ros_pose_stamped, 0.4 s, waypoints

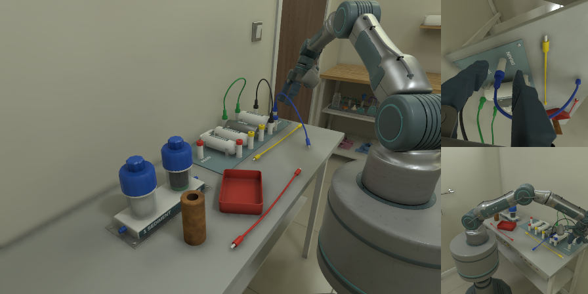R 658 -256 104, 2 41 -91, -97 23 8, 48. Base. Camera -206 664 508, 75 -48 -46, -54 -84 0
pose: {position: {x: 0.6579, y: -0.2558, z: 0.1040}, orientation: {x: -0.600, y: 0.772, z: 0.158, w: 0.137}}
gripper: {position: 0.0484}
base: {forward: 0.0000, left: 0.0000, turn_left: 0.000}

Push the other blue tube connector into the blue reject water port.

pose: {position: {x: 0.5659, y: -0.2326, z: 0.1040}, orientation: {x: -0.500, y: 0.855, z: 0.123, w: 0.059}}
base: {forward: 0.0005, left: -0.0003, turn_left: 0.000}
